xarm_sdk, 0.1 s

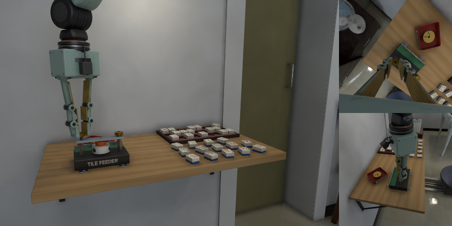R 705 671 122, 0 0 -100, 53 -85 0, 25. Camera -105 684 312, 92 -36 -18, -36 -93 0
arm.set_servo_cartesian([704.7, 670.8, 122.5, 179.8, 0.1, 31.7])
arm.set_gripper_position(121)

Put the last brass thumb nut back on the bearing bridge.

arm.set_servo_cartesian([704.8, 670.7, 118.5, 179.9, 0.0, 31.7])
arm.set_gripper_position(92)
